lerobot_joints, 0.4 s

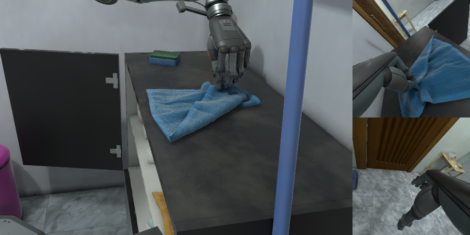R joints 20 36 83 34 -66 2, 687 -495 870, 0 0 -100, 100 0 0, 114, tips 18 -13 147, 25 124 148, 5 125 149, -15 125 145, -33 123 122. L joints 12 45 81 75 -69 -53, 586 500 853, 3 -4 -100, -70 71 -5, 0, tips 16 -47 149, 21 -62 150, 5 -62 149, -15 -58 145, -32 -60 130. Torso joints 833. Camera 856 -268 1162, -40 79 -46, 88 47 4
{"right_j1.pos": 20.1, "right_j2.pos": 35.7, "right_j3.pos": 83.0, "right_j4.pos": 34.3, "right_j5.pos": -66.4, "right_j6.pos": 2.0, "right_grip.pos": 100, "right_thumb_x.pos": 17.7, "right_thumb_y.pos": -12.6, "right_thumb_z.pos": 147.0, "right_index_x.pos": 25.1, "right_index_y.pos": 124.1, "right_index_z.pos": 148.4, "right_middle_x.pos": 4.7, "right_middle_y.pos": 124.6, "right_middle_z.pos": 149.1, "right_ring_x.pos": -14.9, "right_ring_y.pos": 125.1, "right_ring_z.pos": 144.7, "right_little_x.pos": -33.4, "right_little_y.pos": 122.9, "right_little_z.pos": 122.4, "left_j1.pos": 11.6, "left_j2.pos": 44.7, "left_j3.pos": 81.0, "left_j4.pos": 75.5, "left_j5.pos": -68.6, "left_j6.pos": -53.0, "left_grip.pos": 0, "left_thumb_x.pos": 16.3, "left_thumb_y.pos": -47.1, "left_thumb_z.pos": 148.6, "left_index_x.pos": 21.5, "left_index_y.pos": -62.3, "left_index_z.pos": 149.9, "left_middle_x.pos": 4.8, "left_middle_y.pos": -62.4, "left_middle_z.pos": 149.5, "left_ring_x.pos": -15.0, "left_ring_y.pos": -57.8, "left_ring_z.pos": 145.1, "left_little_x.pos": -32.3, "left_little_y.pos": -59.9, "left_little_z.pos": 129.5, "t1.pos": 832.9}

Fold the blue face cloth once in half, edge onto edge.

{"right_j1.pos": 20.1, "right_j2.pos": 35.7, "right_j3.pos": 83.0, "right_j4.pos": 34.3, "right_j5.pos": -66.4, "right_j6.pos": 2.0, "right_grip.pos": 100, "right_thumb_x.pos": 17.7, "right_thumb_y.pos": -12.6, "right_thumb_z.pos": 147.0, "right_index_x.pos": 25.1, "right_index_y.pos": 124.1, "right_index_z.pos": 148.4, "right_middle_x.pos": 4.7, "right_middle_y.pos": 124.6, "right_middle_z.pos": 149.1, "right_ring_x.pos": -14.9, "right_ring_y.pos": 125.1, "right_ring_z.pos": 144.7, "right_little_x.pos": -33.4, "right_little_y.pos": 122.9, "right_little_z.pos": 122.4, "left_j1.pos": 10.9, "left_j2.pos": 43.8, "left_j3.pos": 80.2, "left_j4.pos": 74.8, "left_j5.pos": -67.5, "left_j6.pos": -54.3, "left_grip.pos": 0, "left_thumb_x.pos": 21.3, "left_thumb_y.pos": -81.2, "left_thumb_z.pos": 133.2, "left_index_x.pos": 23.0, "left_index_y.pos": -42.3, "left_index_z.pos": 141.7, "left_middle_x.pos": 5.6, "left_middle_y.pos": -52.6, "left_middle_z.pos": 144.3, "left_ring_x.pos": -15.0, "left_ring_y.pos": -57.7, "left_ring_z.pos": 145.1, "left_little_x.pos": -32.7, "left_little_y.pos": -60.3, "left_little_z.pos": 129.5, "t1.pos": 832.9}
